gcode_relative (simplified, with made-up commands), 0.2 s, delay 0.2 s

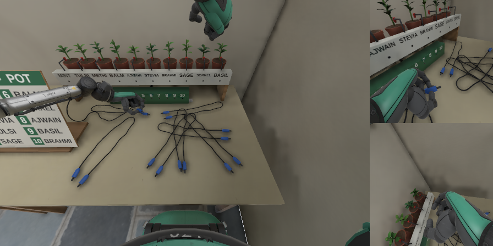R 593 -55 388, 73 27 -62, 9 -95 -31, 14, tips 17 27 106, 17 68 108, 6 43 74, -10 40 66, -21 39 60. L 564 215 57, -24 -40 -88, -88 47 2, 1, tips 18 -37 106, 18 -61 107, 7 -45 62, -10 -43 55, -22 -42 50. Base. Head 0 43. Camera 137 0 490, 64 0 -77, 0 -100 0

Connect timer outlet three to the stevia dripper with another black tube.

T1 G91 G1 X0.0 Y0.3 Z-2.0 A0.0 B-0.5 C0.0 S14.3
T2 G91 G1 X6.3 Y-3.0 Z33.5 A1.6 B0.1 C-5.8 S0.0
T2 M100 (thumb) 0.3 -1.2 -1.4
T2 M100 (index) 0.4 1.7 -1.9
T2 M100 (ring) 0.5 -0.2 1.3
T2 M100 (little) -0.6 0.5 1.4
